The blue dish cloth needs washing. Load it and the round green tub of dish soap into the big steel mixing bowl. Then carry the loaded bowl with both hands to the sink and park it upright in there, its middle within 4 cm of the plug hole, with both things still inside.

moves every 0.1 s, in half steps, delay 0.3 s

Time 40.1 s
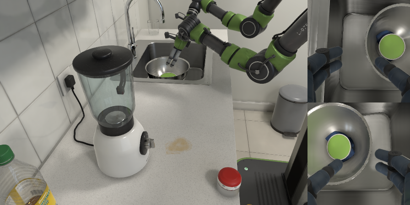C535 R528632589456590502519507598050t500466646i512533646m488533646e615603545 L512633526459590516525494597050t500534645i512467646m488467646e590602439

hold
hold
hold
hold
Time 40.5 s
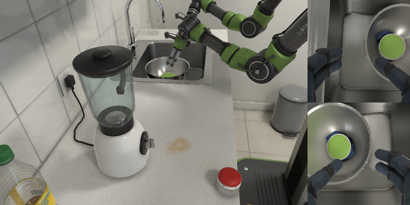C535 R528632589456590502519507598050t500466646i512533646m488533646e615603545 L512633526459590516525494597050t500534645i512467646m488467646e590602439

hold
hold
hold
hold
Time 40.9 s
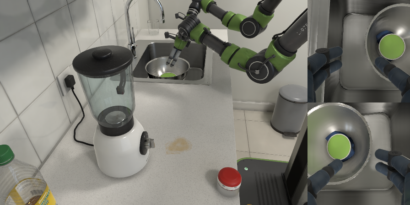C535 R528632589456590502519507598050t500466646i512533646m488533646e615603545 L512633526459590516525494597050t500534645i512467646m488467646e590602439

done
